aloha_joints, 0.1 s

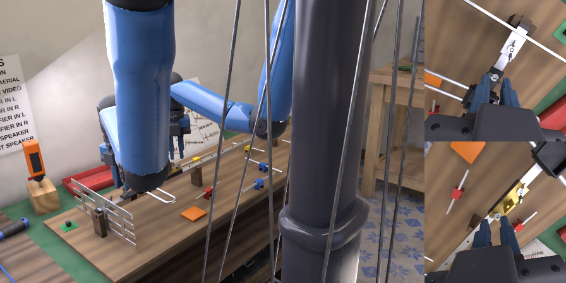R joints -10 7 101 0 -108 -131, 467 -145 156, 0 0 -100, 63 78 0, 18. L joints -23 11 91 0 -102 131, 472 52 132, 0 0 -100, 95 31 0, 20. Torso joints 829. Base. Camera -420 582 666, 65 -65 -38, -72 -69 -4
[-0.393, 0.194, 1.592, 0.004, -1.784, 2.281, 0.22, -0.181, 0.116, 1.768, -0.002, -1.881, -2.282, 0.20, 0.829, 0.000, 0.000, 0.000]

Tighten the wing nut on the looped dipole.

[-0.394, 0.193, 1.595, 0.003, -1.786, 2.761, 0.22, -0.180, 0.116, 1.768, 0.000, -1.880, -2.762, 0.20, 0.829, 0.000, 0.000, 0.000]
